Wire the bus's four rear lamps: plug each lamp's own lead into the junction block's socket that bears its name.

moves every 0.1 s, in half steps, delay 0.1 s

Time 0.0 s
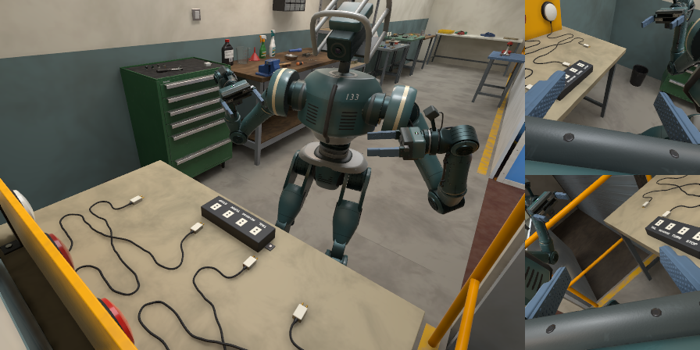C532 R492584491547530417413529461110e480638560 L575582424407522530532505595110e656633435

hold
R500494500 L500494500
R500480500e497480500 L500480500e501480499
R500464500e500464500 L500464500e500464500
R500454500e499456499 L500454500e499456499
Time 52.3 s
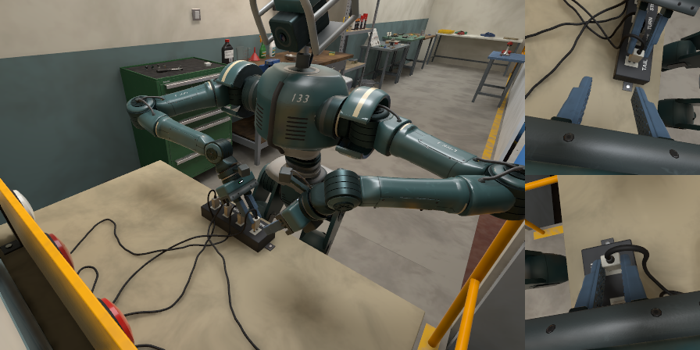C532 R503633402550577460437500422021e411580463 L511614376451577541565500576050e614569353

R497516500e500502500
R497520500
R497522500
R496526502
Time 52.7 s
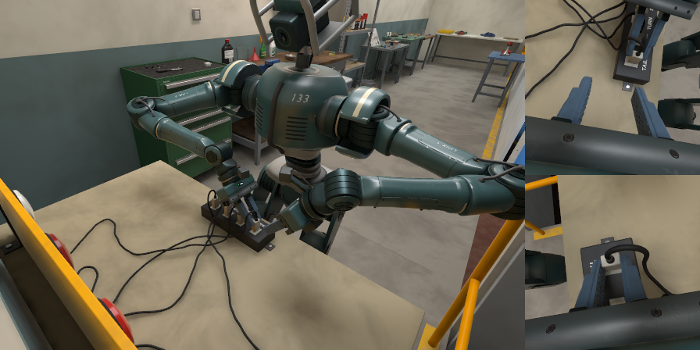C532 R503635402551576459438499422021e411581464 L511614376451577541565500576050e614569353

R496526502
hold
hold
R497528500
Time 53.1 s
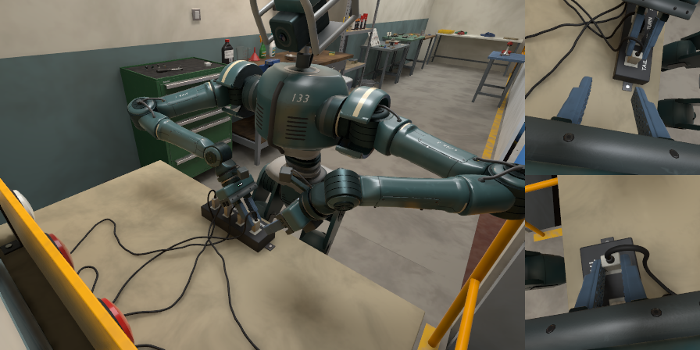C532 R503635402552575458438499422021e411582464 L512614376451577541565500576050e614569353

R497526500
R497526500
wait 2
R497516500
R497508500
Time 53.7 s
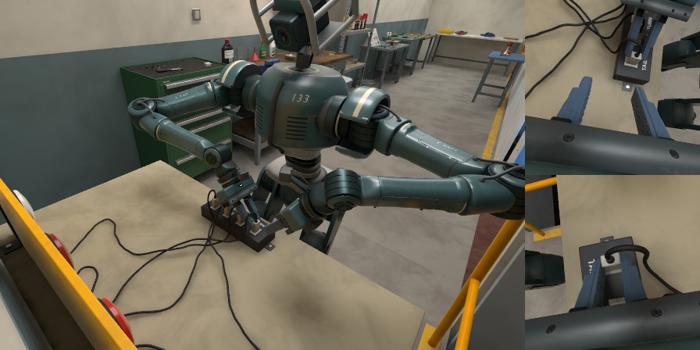C532 R503636402552575458438499422021e411582464 L512614376451577541565500576050e614569353

R499502501
R499496501
hold
hold
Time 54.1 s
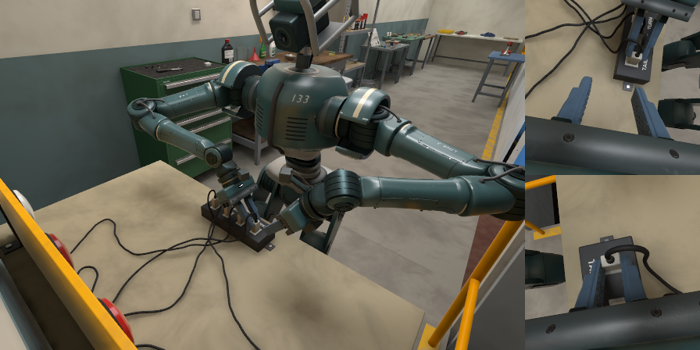C532 R503636402551576460438500422021e411582463 L511614376451577542565500576050e614569353

R500498500500500500529
R500500500
hold
R499500501
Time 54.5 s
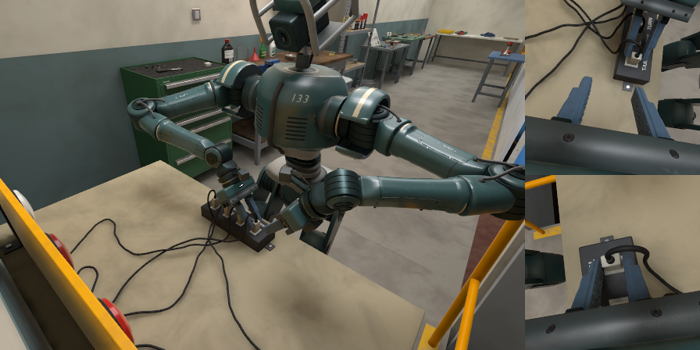C532 R503636402551576460438500422031e411582463 L511614376451577541565500576050e614569353

R496494502
R492484506
R484468512
R475452518e483456530
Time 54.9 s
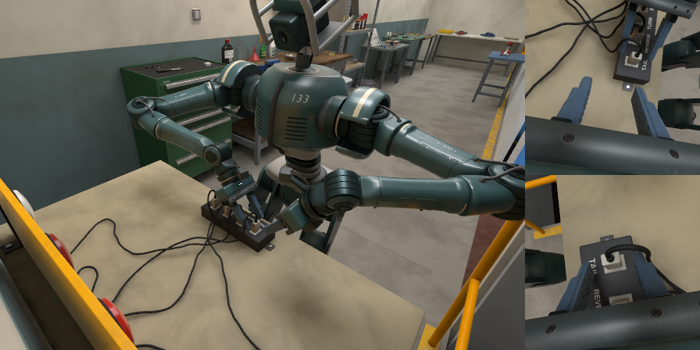C532 R502634403551576460438500422050e411580464 L511614376451577541565500576050e614569353

R467436524e479440543
R462424527
R453426530
R443436532
